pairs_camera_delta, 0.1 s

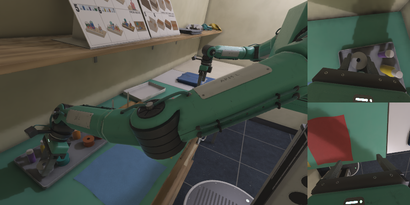R 327 -143 1137, -10 87 47, 49 -37 79, 110. L -384 226 579, -47 88 11, -64 -42 65, 46. Base. Camera 546, 10 -87 -48

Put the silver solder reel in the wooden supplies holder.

R: position x=+0 y=+0 z=+0 | L: position x=+1 y=-12 z=-6 grip=-10 | base forward=+0 left=+0 turn_left=+0.0
